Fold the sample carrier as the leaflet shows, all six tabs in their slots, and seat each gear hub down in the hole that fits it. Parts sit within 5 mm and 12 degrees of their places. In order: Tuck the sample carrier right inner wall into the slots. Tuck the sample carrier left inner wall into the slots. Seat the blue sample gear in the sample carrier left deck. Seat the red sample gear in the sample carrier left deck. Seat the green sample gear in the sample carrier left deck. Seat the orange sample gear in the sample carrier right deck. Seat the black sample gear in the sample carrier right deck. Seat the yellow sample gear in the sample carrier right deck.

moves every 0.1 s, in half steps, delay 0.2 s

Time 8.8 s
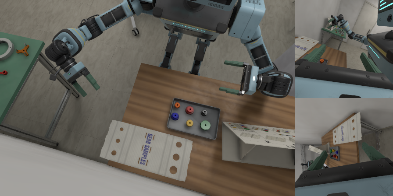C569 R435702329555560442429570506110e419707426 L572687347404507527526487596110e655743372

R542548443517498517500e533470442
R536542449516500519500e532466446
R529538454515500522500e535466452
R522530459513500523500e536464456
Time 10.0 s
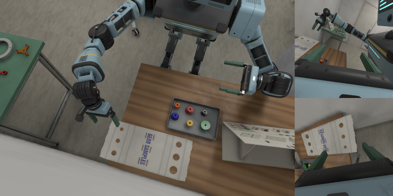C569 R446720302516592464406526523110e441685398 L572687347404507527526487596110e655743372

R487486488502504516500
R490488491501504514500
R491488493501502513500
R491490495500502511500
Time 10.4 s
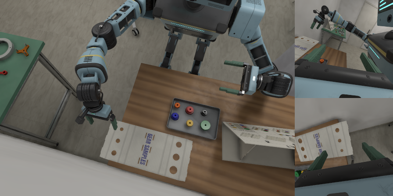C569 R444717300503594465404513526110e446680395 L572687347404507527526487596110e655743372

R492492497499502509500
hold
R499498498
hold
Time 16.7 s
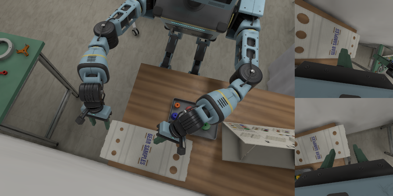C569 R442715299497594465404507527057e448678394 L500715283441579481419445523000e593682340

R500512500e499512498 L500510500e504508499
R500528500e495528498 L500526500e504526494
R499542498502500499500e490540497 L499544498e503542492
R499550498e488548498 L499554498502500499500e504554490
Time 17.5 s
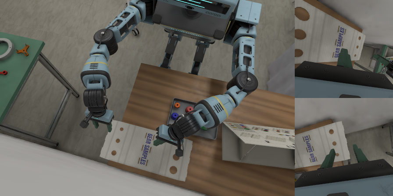C569 R442730299497594466404507527057e444692394 L500729283442579482419446523000e594697337

R499534498e488540498 L500534500e505542491
R500532500e487538499 L500532500e504540490
R501534502e485542500 L500532500e506544489
R501528502e486542497 L500528500e506546489
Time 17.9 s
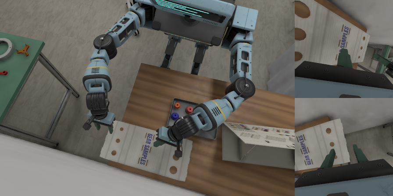C569 R442738299497594466404507527057e441701394 L500737283442579482419445523000e595706335

R500512500498500501500e490530497 L500512500498500501500e505534491
R500498500 Le503514497
L499496503
hold
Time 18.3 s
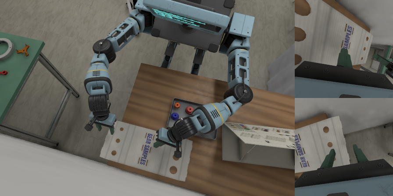C569 R442741299497594465404507527057e439707393 L500740283441579481420445523000e596713333

hold
hold
R519534499500498494500 L502530506501500504500
R533562498497496488500 L503554512502502506500
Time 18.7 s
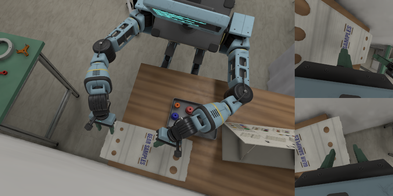C569 R442741299497594465404507527057e439707393 L500740283441579481419445523000e596713333

R525558497497498488500 L498554507
R510532498498500490500 L493536503
R506518500 L493524505
R507514497 L497520503
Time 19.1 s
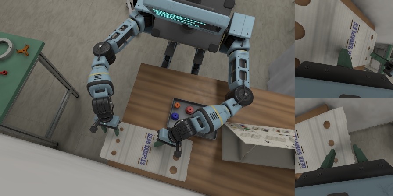C569 R447751299505593464404515526057e437714394 L499750284439577482421443523000e599719333

R511508496 L496520501
R509502496499500498500
R509492496499500492500
R509482496496498484500 L496520501
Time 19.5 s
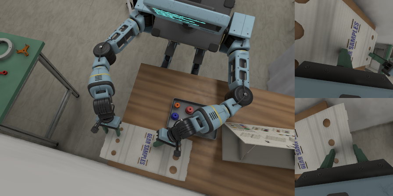C569 R448753298505593463405515526057e437715394 L499750284439577481421443523000e599720333

R511474496492498475500
R511470496492498469500
R516466496493498471500
R519464494494498474500
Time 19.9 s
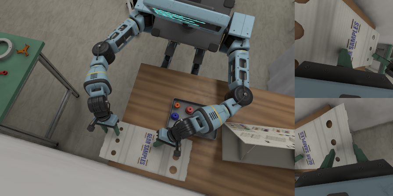C569 R448748298519589459408531525058e435715396 L499750284439577481421443523000e599720333

R525462492
R529462491
R529464491500500500500
R523470493501500504500
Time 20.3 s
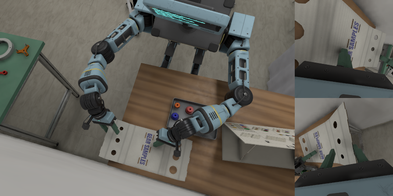C569 R451739298528586457412541523057e436713395 L499750284439577481421443523000e599720333

R514482497
R505494496
hold
R501500497500500500460
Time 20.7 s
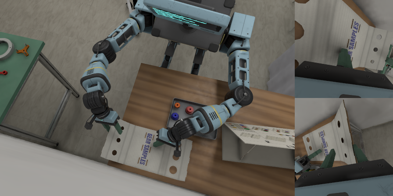C569 R454735297527587458411539524057e438710394 L499750284438577482422443523000e599720333

R501502497500500500460
R501502497500500500460
R501504497500500500465
hold
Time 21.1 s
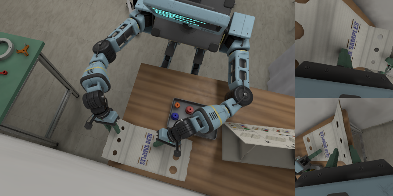C569 R454735297526587458411539524021e438710394 L499750284438577482422443523000e599720333

hold
hold
hold
R496514500506500515500
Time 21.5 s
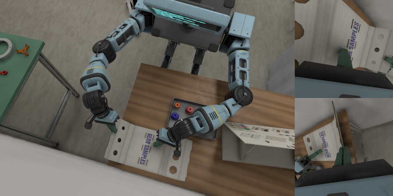C569 R454734297526587457411539524001e438710394 L499750284438577481422443523000e599720333

R489522500509500529500
R489526500510498535500
R489528500510500537500
R492528501510500537500
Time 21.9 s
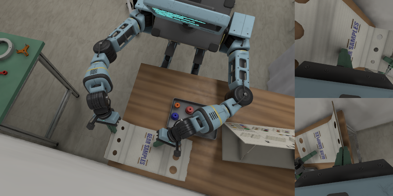C569 R452737297511592462406522525001e440708392 L499750284438577481422443523000e599720333

R494530500510500537500
R496530500510500537500
R497530499510500537500
R497532499510500535500
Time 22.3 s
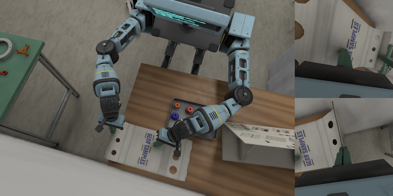C569 R450742298484594469404493526001e445706389 L499750284438577481422443523000e599720333

R499532498510500535500
R503532497510500535500
R505530496509500533500
R505518496506500521500
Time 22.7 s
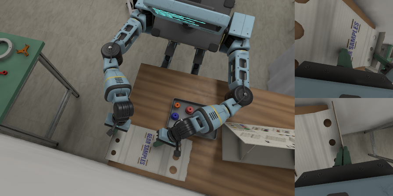C569 R450748298459588476410465524001e451707385 L499750284438577481422443523000e599720333

R506500498504500509500
R511474496
R521452494
R537444490
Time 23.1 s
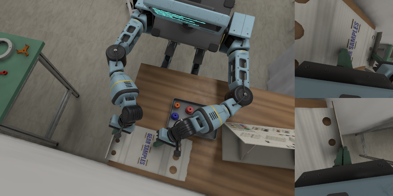C569 R450747298449583478414454523001e455706384 L499750284439577481421443523000e599720333

R549452487
R558466483
R559482485
R539494489499500492500
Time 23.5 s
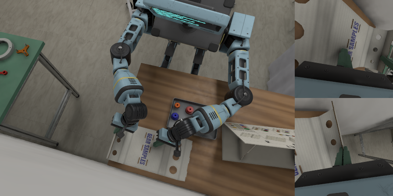C569 R457735296448583479415453523001e464700381 L499750284439577481421443523000e599720333

R515502494497500486500
R489510500494500479500
R474518504493498472500
R468520506492498469500
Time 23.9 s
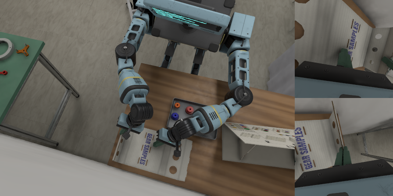C569 R461734295456587477411461524001e465699381 L499750284438577482422442523000e599720333

R472520505491500467500
R475520503491500467500
R477522503491500467500
R481522501491500467500
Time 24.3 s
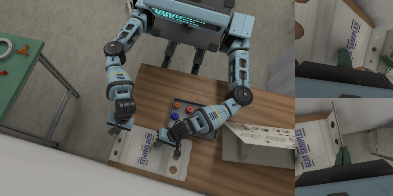C569 R455737297477593471405484526001e451703386 L499750284438577482422443523000e599720333

R484520502492500469521
R491510499493500472500
R493496498495500476500
R493470498494500479500
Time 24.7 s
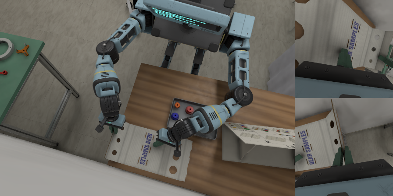C569 R452741298499594465404508526022e442708391 L499750284438577482422443523000e599720333

R487454501496500478478
R478466504496500478500
R468490506494500479500
R475502503497500486500
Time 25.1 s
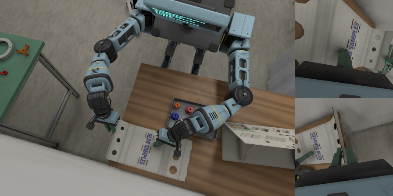C569 R449733298514591461406525525001e440706393 L499750284438577482422442523000e599720333

R491502499
hold
hold
hold
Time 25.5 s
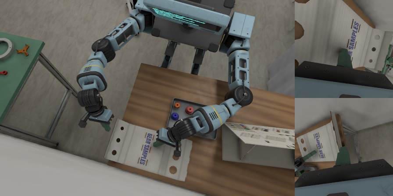C569 R446733299519589460408531524000e438707394 L499750284438577482422443523000e599720333

hold
R499504498
R499506496
hold
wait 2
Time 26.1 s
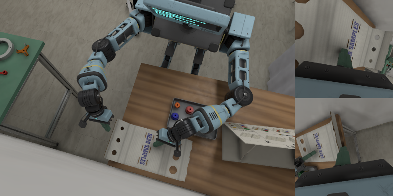C569 R446733299519589460408531525000e438708394 L499750284438577482422443523000e599720333

R494536500497500488500
R494568502494500479500
R499576498495500476500
R513564495494500481500
R520550492497500486500
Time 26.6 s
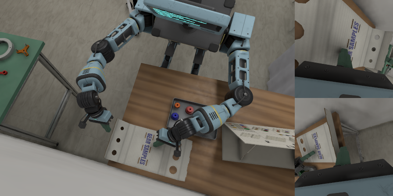C569 R446742299528586457412541524000e434716397 L499750284438577482422443523000e599720333

R523536493498500490500
R535520490
R542510488
R546504486
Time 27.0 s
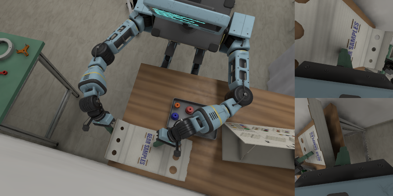C569 R451752298536582455416550523000e434723398 L499750284438577482422443523000e599720333

R546504486
R551506486
R551506486
R520502490500500500500
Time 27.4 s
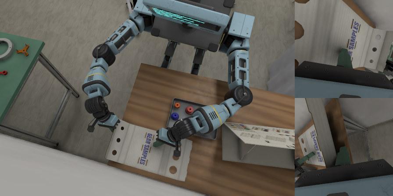C569 R457751296535582455416549524000e436722396 L499750284439577481421443524000e599720333

R514494492501500502500
R515486494502500506500
R519480495501500508500
R530480490502500510500
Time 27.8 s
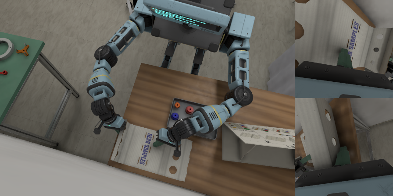C569 R462750295535583456415548523000e438721394 L499750284438577482422443523000e599720333

R542482488503500512500
R549492487503498514500
R546502486506498515500
R529506491504500511500
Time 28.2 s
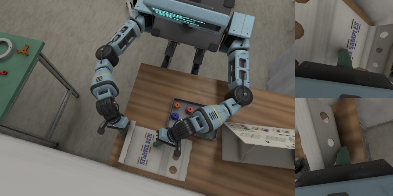C569 R468746293527586457412540524000e443716390 L499750284438577481422443523000e599720333

R507504497503500507500
R472486507
R439468514501500504520
R413450519502500510500
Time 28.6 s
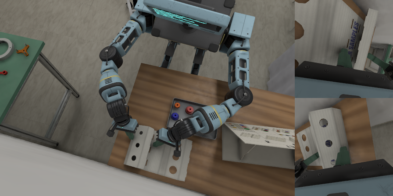C569 R473746292520589459409532525000e445714388 L499750284438576482422442523000e599720333

R410446523504500516538
R435442515506500519500
R462442507506500519500
R486462501505500513500
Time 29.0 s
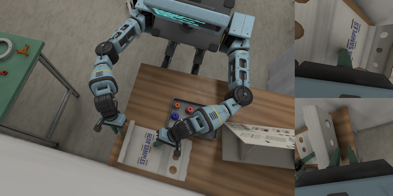C569 R455735297512591461406523525038e442706391 L499750284438577482422442523000e599720333

hold
R497502499
hold
hold
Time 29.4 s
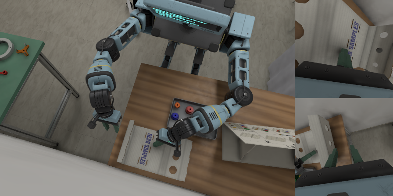C569 R452728297505593464405515526040e445702390 L499750284438576482422442523000e599720333

hold
R544498485499500503500
R585494475
R584500478501500502500
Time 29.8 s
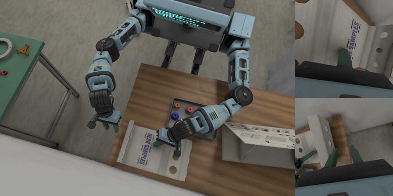C569 R455727297505593463405515526040e446701389 L499750284439577482421443523000e599720333

R556514484502500499510
R542524488500500496500
R539530489498500494523
R530534490497500493500
